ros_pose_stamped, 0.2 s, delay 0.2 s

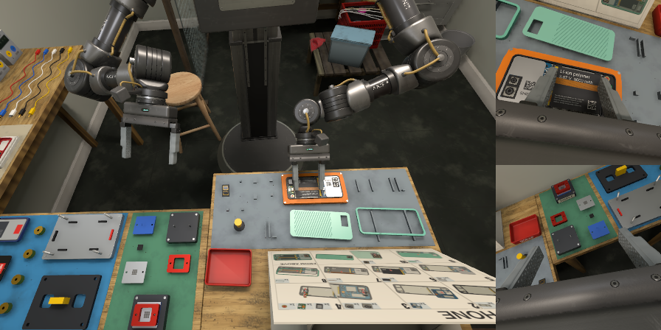R 542 -292 207, 74 -19 -64, -24 -97 1, 110. L 568 109 32, 80 -4 -60, -5 -100 0, 60. Camera 874 -42 675, -52 -3 -85, 5 100 -6
right_pose: {position: {x: 0.5415, y: -0.2920, z: 0.2066}, orientation: {x: 0.900, y: -0.107, z: 0.419, w: 0.053}}
right_gripper: {position: 0.1095}
left_pose: {position: {x: 0.5676, y: 0.1094, z: 0.0324}, orientation: {x: 0.895, y: -0.020, z: 0.445, w: 0.011}}
left_gripper: {position: 0.0600}

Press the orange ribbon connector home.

right_pose: {position: {x: 0.5424, y: -0.2919, z: 0.2059}, orientation: {x: 0.900, y: -0.107, z: 0.419, w: 0.053}}
left_pose: {position: {x: 0.5663, y: 0.1105, z: 0.0219}, orientation: {x: 0.897, y: -0.023, z: 0.441, w: 0.010}}
